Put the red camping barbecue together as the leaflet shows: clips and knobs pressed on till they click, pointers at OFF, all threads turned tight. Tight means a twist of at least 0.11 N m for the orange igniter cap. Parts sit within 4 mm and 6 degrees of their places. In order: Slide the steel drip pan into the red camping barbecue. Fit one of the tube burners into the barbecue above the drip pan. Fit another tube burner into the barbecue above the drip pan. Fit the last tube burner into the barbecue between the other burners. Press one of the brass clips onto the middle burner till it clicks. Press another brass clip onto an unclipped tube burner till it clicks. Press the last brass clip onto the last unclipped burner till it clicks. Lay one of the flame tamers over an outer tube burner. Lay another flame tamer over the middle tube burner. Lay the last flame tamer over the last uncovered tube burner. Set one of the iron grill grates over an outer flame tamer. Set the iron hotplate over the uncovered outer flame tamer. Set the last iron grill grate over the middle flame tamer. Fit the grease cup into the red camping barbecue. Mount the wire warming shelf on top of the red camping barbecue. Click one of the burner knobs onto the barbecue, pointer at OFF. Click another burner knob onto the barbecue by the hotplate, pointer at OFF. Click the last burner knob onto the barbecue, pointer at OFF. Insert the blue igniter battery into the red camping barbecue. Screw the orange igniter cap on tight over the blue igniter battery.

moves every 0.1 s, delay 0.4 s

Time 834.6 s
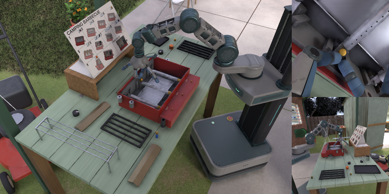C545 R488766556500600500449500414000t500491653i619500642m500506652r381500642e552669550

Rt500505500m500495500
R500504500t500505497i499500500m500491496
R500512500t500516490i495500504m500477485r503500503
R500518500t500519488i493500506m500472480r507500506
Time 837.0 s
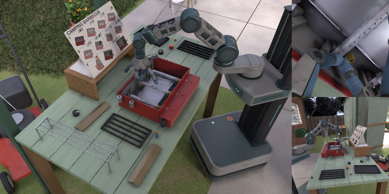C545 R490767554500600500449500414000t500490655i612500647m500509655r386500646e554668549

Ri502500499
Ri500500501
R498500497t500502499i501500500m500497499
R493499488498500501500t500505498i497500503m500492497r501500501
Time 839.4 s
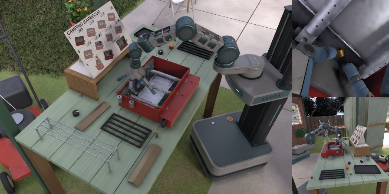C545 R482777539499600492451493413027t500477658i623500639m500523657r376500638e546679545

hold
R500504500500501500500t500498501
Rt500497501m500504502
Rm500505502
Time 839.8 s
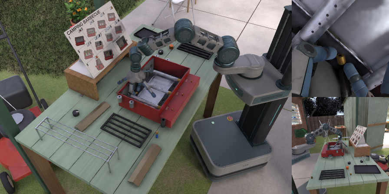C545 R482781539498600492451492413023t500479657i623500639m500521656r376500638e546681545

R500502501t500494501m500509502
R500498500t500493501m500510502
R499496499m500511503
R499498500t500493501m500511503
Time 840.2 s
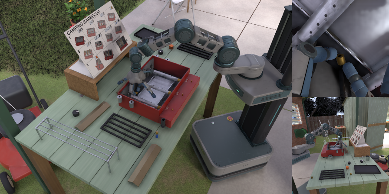C545 R482781539498600493451492413022t500479657i623500639m500520656r376500638e546680545

R499503500
R499506500m500509503
R499507500t500499500m500503501
Rt500505498i497500502m500494498r503500503
Rt500510496i493500506m500487494r506500505
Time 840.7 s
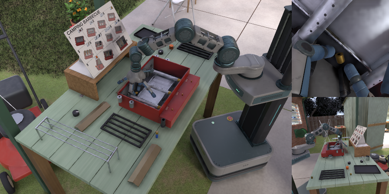C545 R482780539498600492451492413031t500473657i623500639m500524657r376500638e546680544

Rt500513494m500483492r507500506
R500503501t500508497i493500505m500489495r507500505
Rt500501500i493500505m500499500r507500505
R501500501t500497502i493500505m500504502r507500505
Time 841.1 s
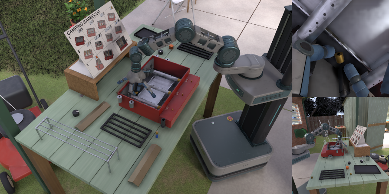C545 R482781538497600492451492413020t500478655i621500641m500517654r378500640e546680544

Ri493500505m500503502r507500505
Rt500498501i493500504m500501501r506500504
R501501501t500499501i495500503r506500504
Rr503500502
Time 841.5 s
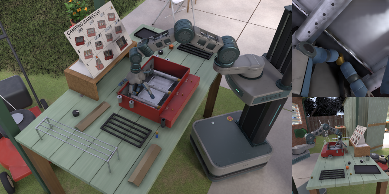C545 R482782538498600492451492413014t500481654i614500646m500514653r385500645e546681544

Ri500500501
Ri501500500
Rt500500501
R500500501i502500499
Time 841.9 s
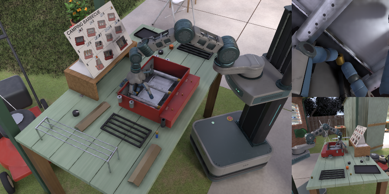C545 R482782539498600493451492413017t500480655i607500651m500516654r392500650e546681544

R500496501m500499500
R500492501t500501499i502500499
R500490500t500501499i503500498m500498500
R501490500t500502499i503500498m500498500r503500501
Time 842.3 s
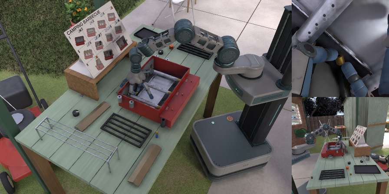C545 R482782539498600493451493413017t500480656i608500651m500516654r393500651e546681544

R500491500t500500502i514500488m500502503r483500487
R500492500m500502503
Rt500501502m500501503
Rt500503501m500498502
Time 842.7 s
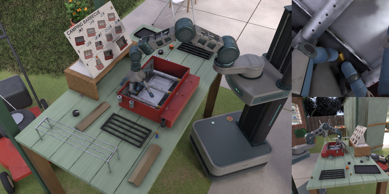C545 R482778539498600492450492414014t500482655i611500649m500515654r394500651e547679545

R500500500t500504500m500496500
Rt500505500m500495500
Rt500505500m500495500
Rt500505500m500495500
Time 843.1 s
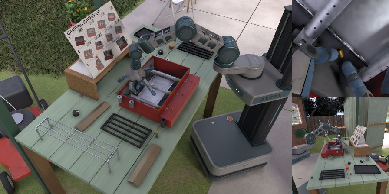C545 R482776539498600492450492414014t500483658i623500638m500516658r377500638e547678545

Rt500505500m500495500
Rt500505500m500495500
R500500501m500498500
Rt500504498i500500501m500494497r501500501
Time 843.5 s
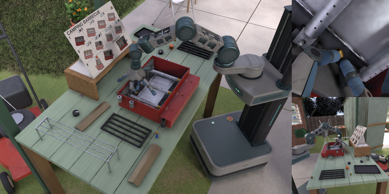C545 R482776539498600492450492413004t500488658i624500638m500511658r376500638e547678545

Rt500507496i497500503m500488494r504500504
Rt500504498i495500505m500493497r506500505
Ri493500506r507500505
Ri493500505r507500505
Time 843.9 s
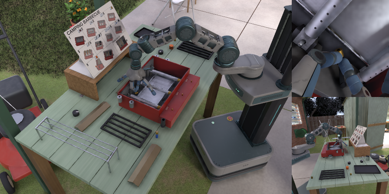C545 R482776539498600492450492413000t500492658i624500638m500508658r376500638e547678545

Rt500503498i495500504m500495497r505500504
R500501500502500500500t500498499i499500500m500500498r501500501
R500501500503500499500t500490500i505500496m500510499r495500497
R500502499t500485500i508500493m500516500r491500493
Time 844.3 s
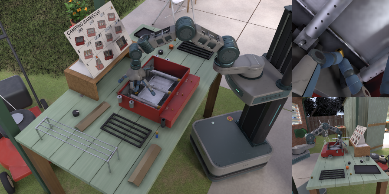C545 R482776539498600492450492413000t500492658i618500644m500507658r384500644e547678545

R500502500r492500493
R500504500i505500496
R500507500
R500509500m500501500
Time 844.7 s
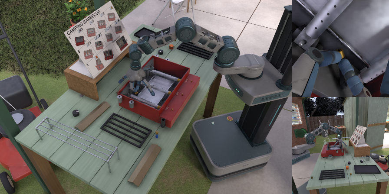C545 R482777539499600495450495413011t500484657i619500642m500514657r381500643e547678544

R500508500
R500508500
R500507500
R499505500
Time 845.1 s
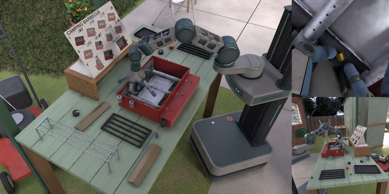C545 R482779539499600495450495413027t500477657i624500638m500523658r376500639e546680543

Rm500503501
R499503501
Rm500505502
Rt500502501m500501502
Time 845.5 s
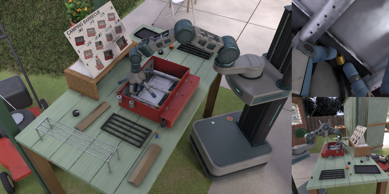C545 R482781539499600495451495413023t500478657i624500638m500520656r376500639e546681543

Rt500503499i499500501m500496499
R499503502t500508497i496500504m500489495r504500503
Rt500511494i493500506m500484491r507500506
Rt500509496i493500506m500486493
Rt500506497i493500506m500490495r507500505
Rt500501500i493500505m500495498r507500505
